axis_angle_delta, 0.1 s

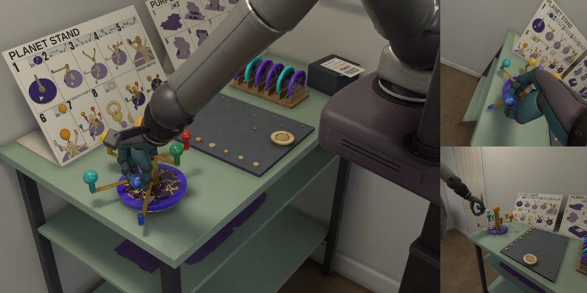R 385 387 143, 0 0 -100, 100 -7 0, 27, tips 15 25 124, 24 66 126, 6 67 125, -10 40 63, -21 40 57. Base. Camera -308 833 764, 60 -57 -56, -69 -72 0

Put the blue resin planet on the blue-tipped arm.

position: -0.6 1.0 -2.9; rotation: 0.87 -0.06 0.48 0.1; gripper: 1.2; thumb: 0.1 0.4 -0.1; index: 0.0 -0.3 -0.1; middle: 0.0 0.0 0.0; ring: 0.0 0.0 0.0; little: 0.0 0.0 0.0
base: 0.0 0.0 0.0
